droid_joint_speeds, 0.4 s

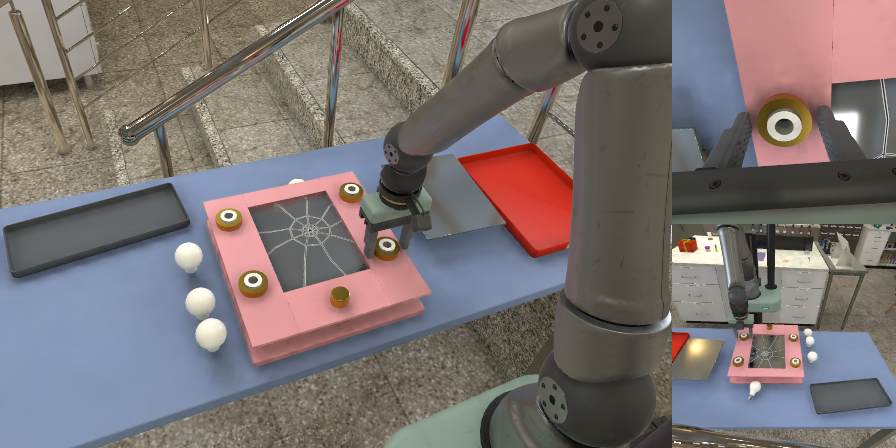R joints 10 23 15 126 -11 33 15, 442 19 939, 0 0 -100, 3 100 0, 61. Torso joints 560. Base. Camera -72 414 1626, 62 -34 -71, -41 -91 8

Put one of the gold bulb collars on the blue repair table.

[-0.01, 0.01, 0.00, -0.01, 0.00, 0.01, 0.01, 0.77, 0.000, 0.000, 0.000, 0.000]
